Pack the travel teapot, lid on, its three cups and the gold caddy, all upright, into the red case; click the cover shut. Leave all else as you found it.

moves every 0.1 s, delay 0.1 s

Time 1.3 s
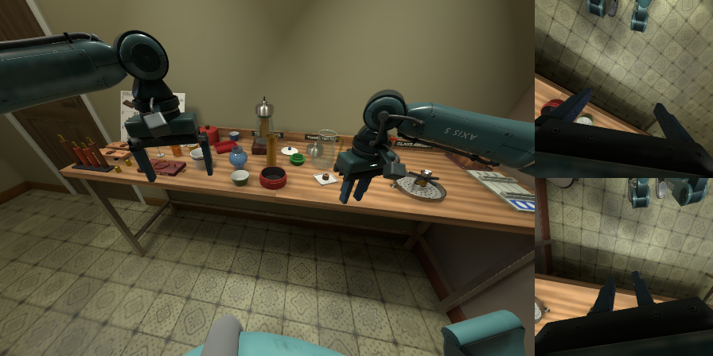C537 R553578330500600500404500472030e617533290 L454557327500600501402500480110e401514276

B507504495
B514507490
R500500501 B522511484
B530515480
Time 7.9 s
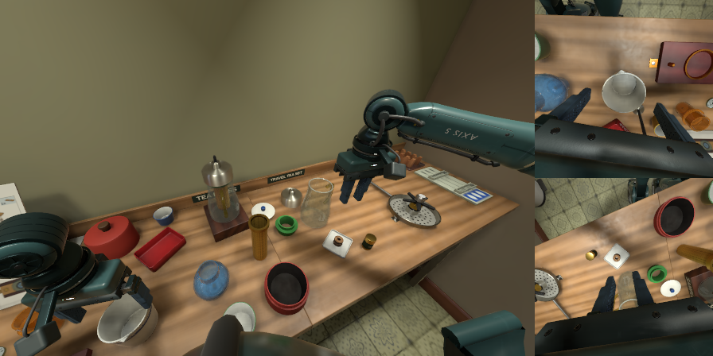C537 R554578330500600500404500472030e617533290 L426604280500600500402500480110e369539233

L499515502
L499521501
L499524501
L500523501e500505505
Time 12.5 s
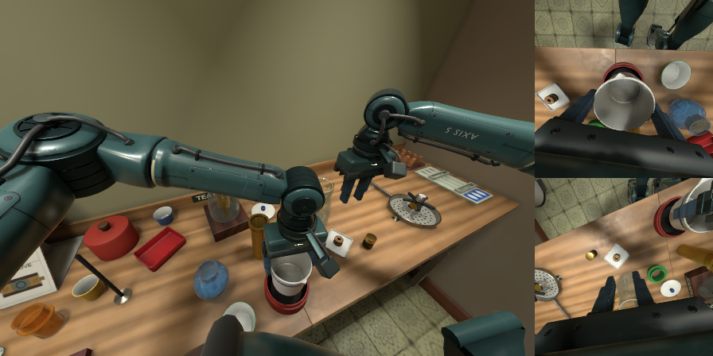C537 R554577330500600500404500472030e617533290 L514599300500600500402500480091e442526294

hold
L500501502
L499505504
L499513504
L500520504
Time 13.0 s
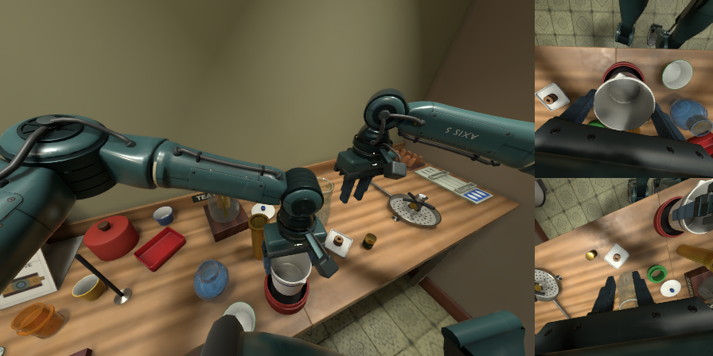C537 R554577330500600500404500472030e617533290 L514600301500600500402500481091e442528295

L500524502
L500524501
L500521500
L500516500
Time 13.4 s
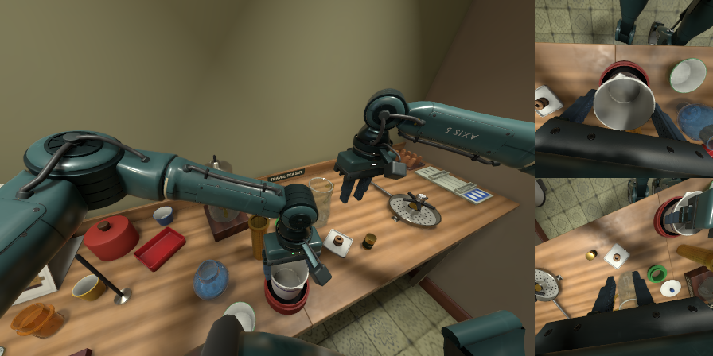C537 R554577330500600500404500472030e617533290 L514611301500600500402500481091e443534295

L500510500
L500505500
L500503500
L500503499500500500519
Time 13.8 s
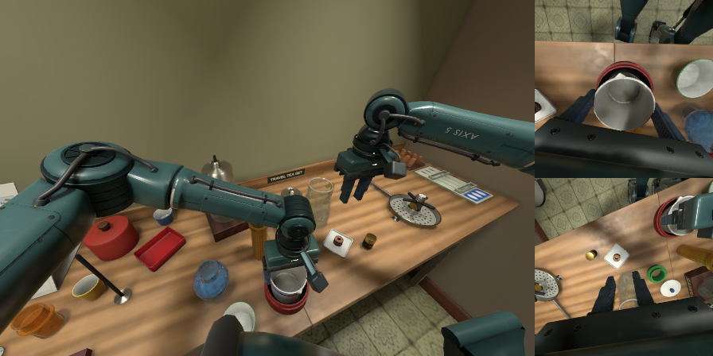C537 R554577330500600500404500472030e617533290 L514615302500600500402500481091e443536296

hold
L500501500
hold
hold
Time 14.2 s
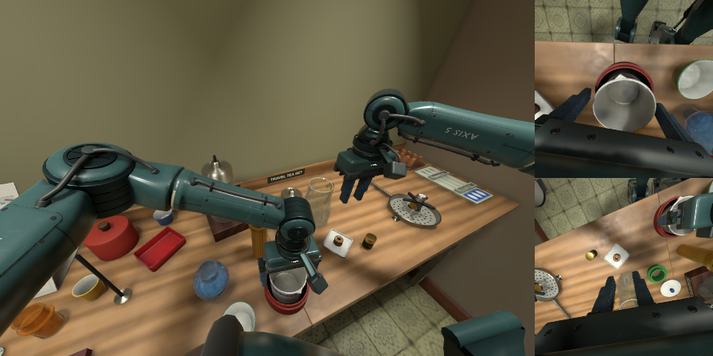C537 R554577330500600500404500472030e617533290 L514616302500600500402500481110e443536296

L500495500
L500489500
L499479500e498486499
R499500500 L496470500500500500460e494481498
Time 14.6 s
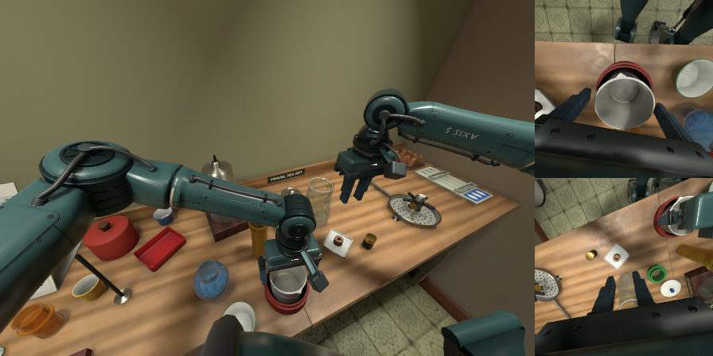C537 R554577330500600500404500472030e617533290 L514613301500600500402500481110e443534295

R496502497 L487465501500500500460e483478496
R492504493 L475467500500500500460e472480494
R483506488 L462472501500500500460e459481491
R475508482 L452479501499500500460
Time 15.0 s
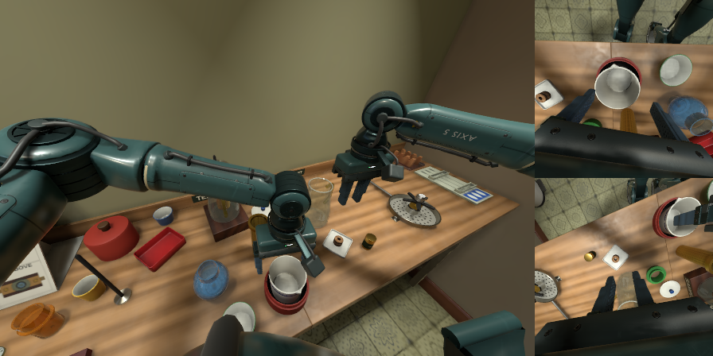C537 R551578328500600500404500472030e616533292 L507598301500600501402500481087e431525293

R466511476 L447485502499500500460
R460513471 L447489503500500500460
R457513468 L446492506500500501460
R456513467500499500500e469495525 L446493510500500501463e456498476
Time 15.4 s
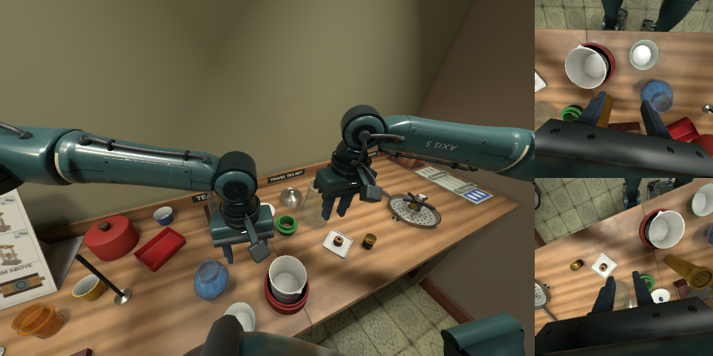C537 R536584317500600500404500472030e608533300 L484592302501600501402501481051e410523285

R456512468 L447495515e460500475
R457512469 L450497520e466504477
R457514468 L453501526e472506480
R457516469 L456504531e480508485
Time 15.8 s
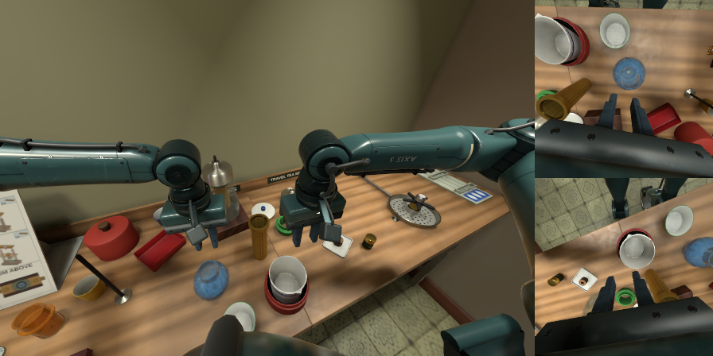C537 R518589303501600500404501471030e590531311 L462590309500600500402500481019e395524275

R458519469 L457506535500500500500e487508490
R458522470 L458508536e492507494
R459525472 L459509537
R461527474 L460510537
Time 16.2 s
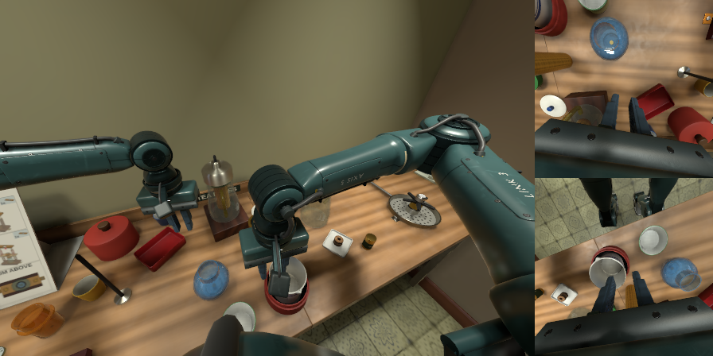C537 R500597290501600500404501471030e566535318 L444593324501600500402500481019e391527271

R466529477 L461511538
R473529481 L462512538
R483525488 L462512538
R491519494 L463513538e513509513
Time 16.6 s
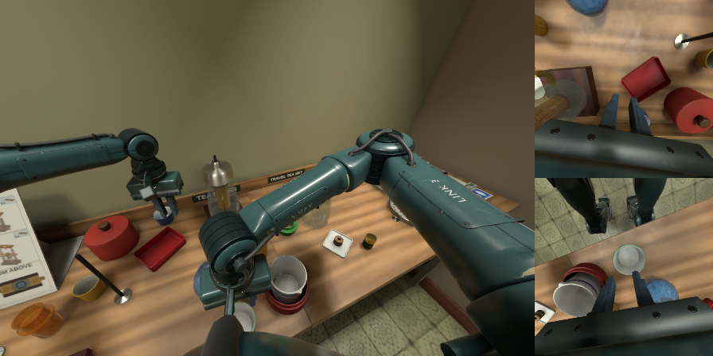C537 R487610280501600500404501471030e549542319 L426598339500600499402500480019e392533274

R497511498 L463516538
R499505500 L465519536
L471525531
L478527525
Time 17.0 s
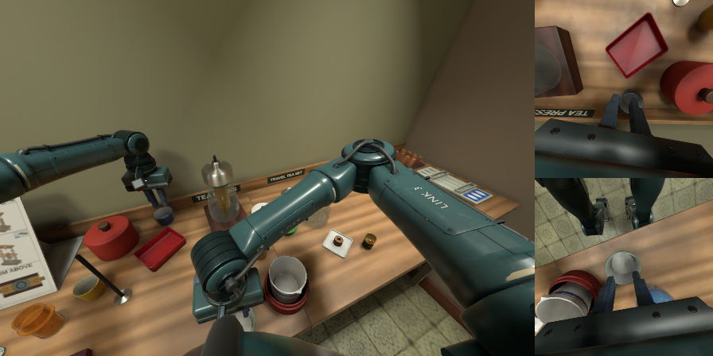C537 R486614279500600500404500471030e548544318 L410605354501600499402500480019e401540282

L488525515
L495520508
L499512503
L500506502
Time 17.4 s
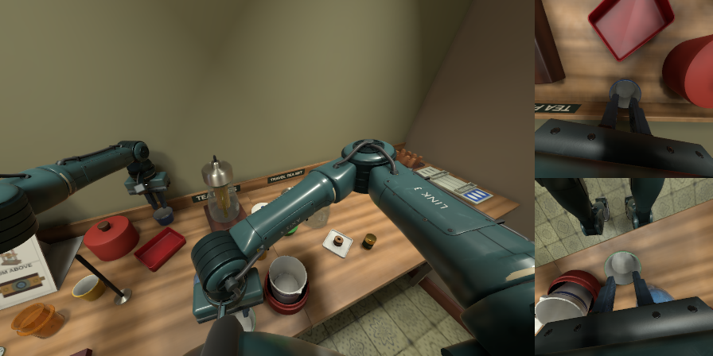C537 R486614279500600500404500471030e548544318 L405615359500600499402500481019e407547286

L501502501
hold
hold
hold
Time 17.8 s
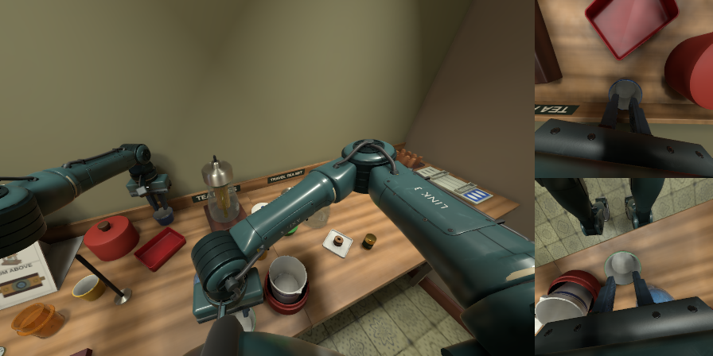C537 R486614279500600500404500471030e548544318 L405616359500600500402500481019e408547286

R501503500
R501508500 L500501500
R502516500 L499504500
R502522500 L498509500
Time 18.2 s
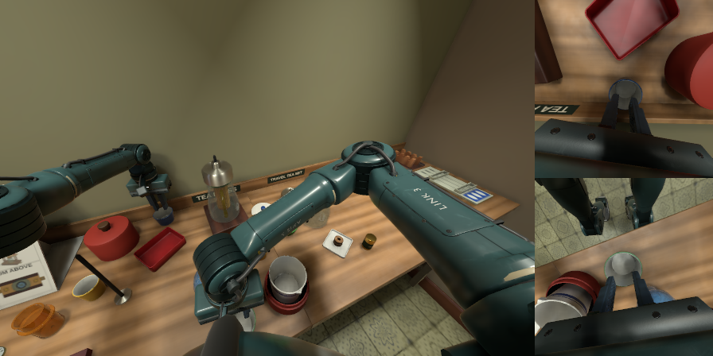C537 R486617279500600500404500471030e548546318 L405617359500600500402500481019e408548286

R501523500 L499516500
R500522500 L500520500
R500516500 L500518500
R500510500500500500517 L500512500501500500516
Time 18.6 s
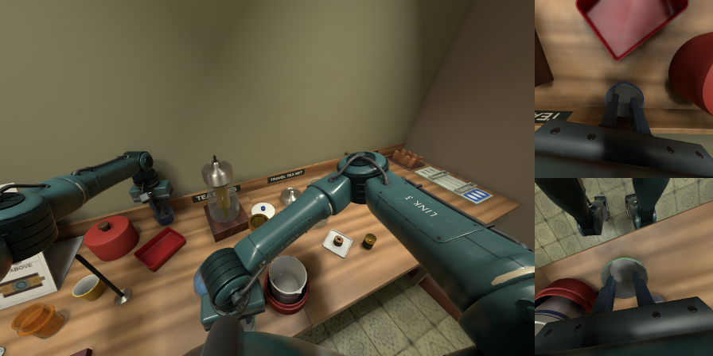C537 R486626279500600500404500471030e548552318 L405624359500600499402500481019e410552287

R500505500 L500506500
hold
R500500500
R500499500 L500499500
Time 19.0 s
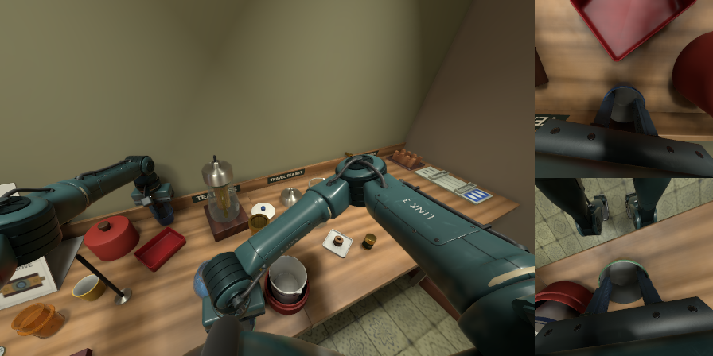C537 R486628279500600500404500471045e548552318 L405625359500600500402500481033e410553286

R500495500 L500495500
R500489500 L500489499
R502478500 L503479497
R505468500 L507472494e484478494
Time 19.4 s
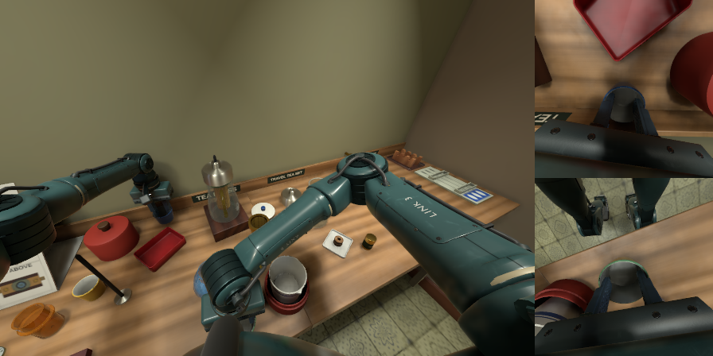C537 R487623279500600500404500471045e549550318 L405621359500600500402500481033e407550285

R509458500 L514465487
R513452500 L521462480499500500500
R518450503 L528464474
R522454507 L533469472
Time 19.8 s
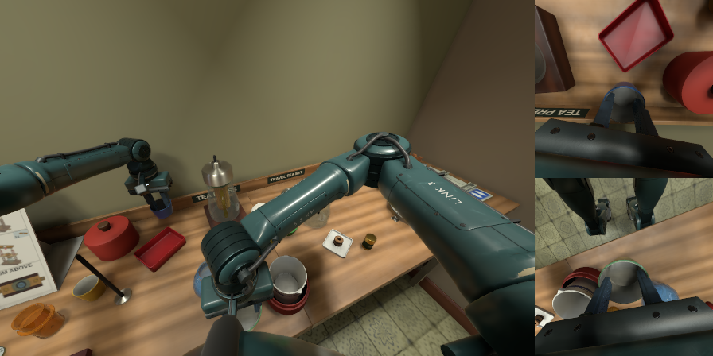C537 R492604280500600500404500471045e556538319 L414606352500600500402500481033e398539279

R524466514 L537474470e486478486
R526480520 L539479470
R530490529 L541483469
R532496535 L542485469
